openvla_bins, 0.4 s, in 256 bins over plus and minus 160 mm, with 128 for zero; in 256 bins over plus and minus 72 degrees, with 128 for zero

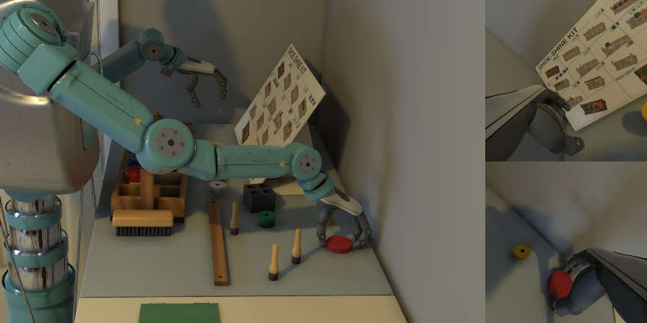R 207 171 1547, -5 91 42, 99 1 10, 52, tips 15 13 124, 23 81 125, 6 81 125. L -91 -173 1987, 22 84 50, -90 37 -22, 55, tips 16 -11 124, 24 -82 125, 6 -81 125. Base. Camera 800, 5 -91 -41

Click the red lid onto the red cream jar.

128 128 128 128 128 128 92 129 142 126 128 123 127 128 123 127 128 128 128 128 128 128 146 128 128 128 128 128 128 128 128 128 128 128 128
